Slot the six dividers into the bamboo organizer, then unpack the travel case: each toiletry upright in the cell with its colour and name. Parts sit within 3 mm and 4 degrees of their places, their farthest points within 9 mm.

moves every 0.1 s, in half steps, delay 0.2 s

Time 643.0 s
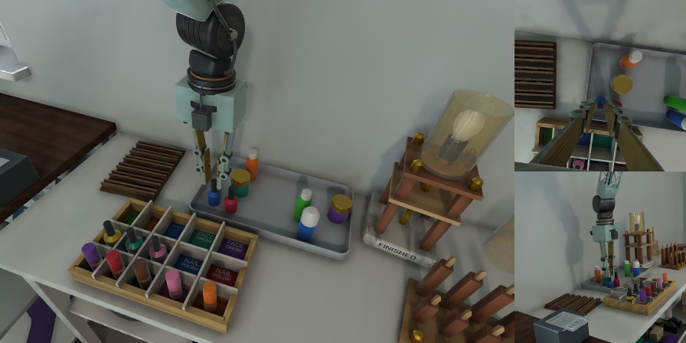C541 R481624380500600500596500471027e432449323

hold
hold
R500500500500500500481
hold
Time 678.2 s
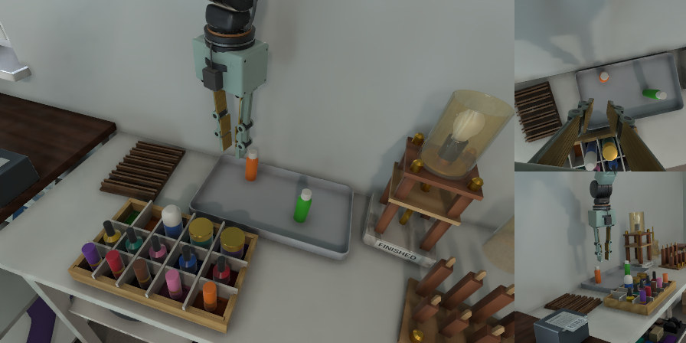C541 R495605394506600507579500439035e430445320

R537524545507504493500
R517518522
R507512507
hold
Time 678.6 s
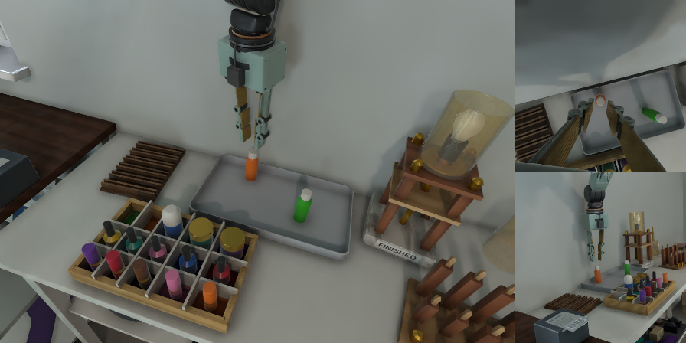C541 R504608405508599510578500437035e435454326

hold
hold
hold
R501518502
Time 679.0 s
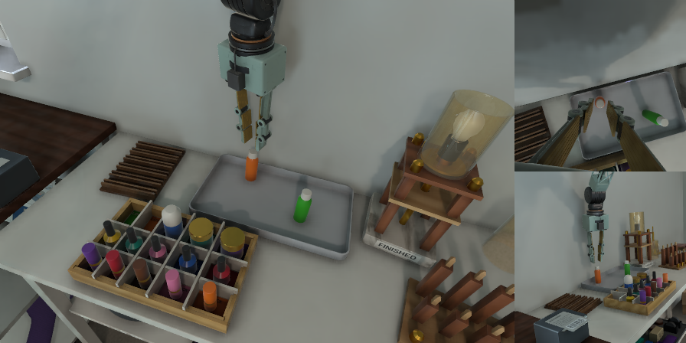C541 R504609405509599511578500437035e434453325

R501536502
R501546502
R500538500
R500526500
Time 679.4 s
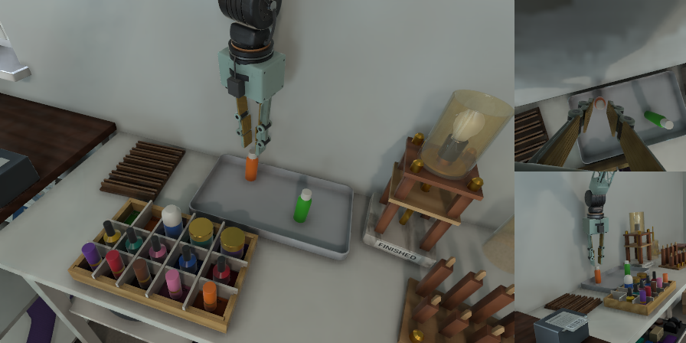C541 R504616405509599511578500437035e436457327

R500518500
R500508500
hold
hold
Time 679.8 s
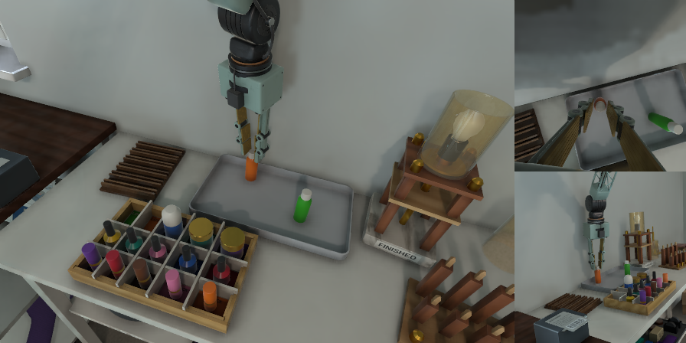C541 R504620406509599511578500437035e437459328

R499500498500500500479
hold
hold
hold
hold
